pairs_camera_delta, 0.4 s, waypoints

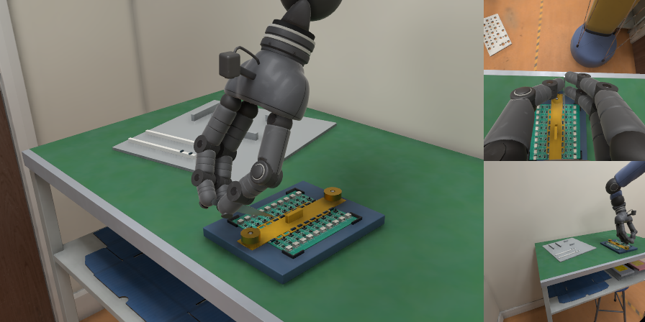R -20 41 689, -38 92 7, -62 -31 72, 0, tips 0 -11 177, 15 10 178, -15 11 178. Camera 1189, -5 -91 -41

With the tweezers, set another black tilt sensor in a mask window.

position x=-82 y=-59 z=+113 rotation rx=+5.1 ry=-4.7 rz=-8.4 thumb thumb_x=+0 thumb_y=+4 thumb_z=-2 index index_x=+0 index_y=-4 index_z=-2 middle middle_x=+0 middle_y=-3 middle_z=-1
